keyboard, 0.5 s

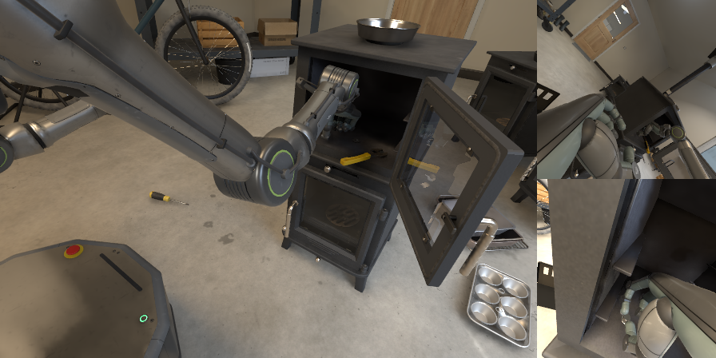R 189 411 796, -12 97 20, 60 -9 80, 0, tips 11 42 129, 31 64 129, 8 53 90, -11 49 80, -25 48 72. L -219 319 808, 81 0 -59, -59 -1 -81, 19, tips 20 -30 128, 20 -82 130, 7 -51 88, -12 -48 78, -26 -47 71. Camera 921, 2 59 81, 100 -3 0

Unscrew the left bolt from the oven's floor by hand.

R> z8 thumb 12 -7 0 index -11 7 0
